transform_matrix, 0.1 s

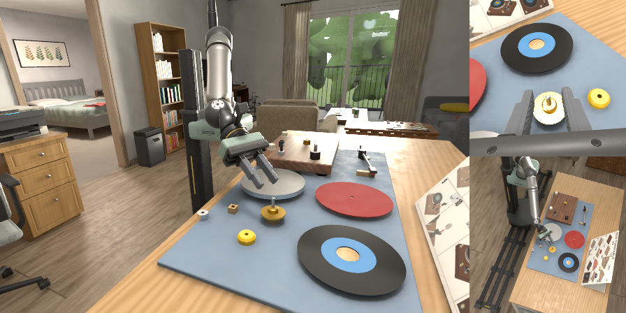R 498 -660 104, 72 -42 -56, -50 -87 0, 32. Base. Camera 663 -1148 343, -41 85 -33, 90 43 -4
matrix: 0.482 -0.501 0.719 0.498 -0.280 -0.865 -0.415 -0.660 0.830 -0.001 -0.557 0.104; gripper: 0.032
base: 0.000 0.000 0.000

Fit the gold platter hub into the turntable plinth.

matrix: 0.488 -0.501 0.715 0.507 -0.279 -0.866 -0.416 -0.664 0.827 0.003 -0.562 0.088; gripper: 0.024
